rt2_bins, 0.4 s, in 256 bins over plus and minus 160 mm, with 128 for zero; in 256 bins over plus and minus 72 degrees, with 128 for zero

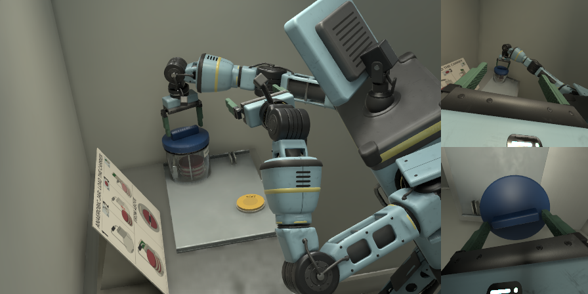R 627 -532 190, 0 -1 -100, 92 40 -1, 110. L 426 19 512, 26 -96 -7, -96 -27 7, 110. Base. Camera 526 1376 1098, -1 -89 -46, -99 6 -10

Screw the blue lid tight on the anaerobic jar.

0 127 128 113 128 128 128 0 128 128 128 128 128 128 0 128 128 128
